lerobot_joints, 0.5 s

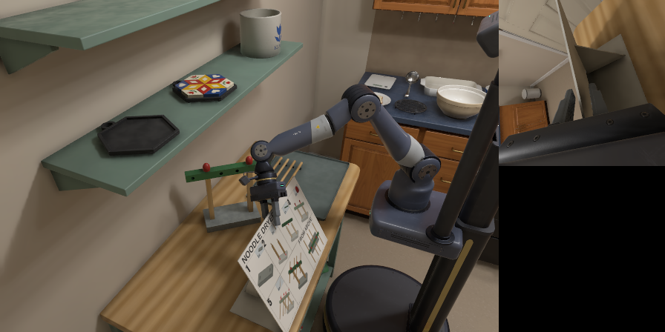R joints -34 50 60 -133 -76 -60, 437 451 1089, -41 58 -71, 86 -1 -50, 27. Torso joints 582. Base. Camera 142 1182 1865, 37 -73 -58, -90 -44 -2
{"j1.pos": -34.5, "j2.pos": 50.3, "j3.pos": 59.9, "j4.pos": -133.4, "j5.pos": -76.2, "j6.pos": -59.6, "grip.pos": 24, "t1.pos": 582.0, "forward.pos": 0.0, "left.pos": 0.0, "turn_left.pos": 0.0}

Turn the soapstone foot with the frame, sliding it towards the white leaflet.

{"j1.pos": -32.8, "j2.pos": 50.6, "j3.pos": 51.7, "j4.pos": -134.9, "j5.pos": -82.8, "j6.pos": -55.2, "grip.pos": 24, "t1.pos": 582.0, "forward.pos": 0.0, "left.pos": 0.1, "turn_left.pos": 0.0}
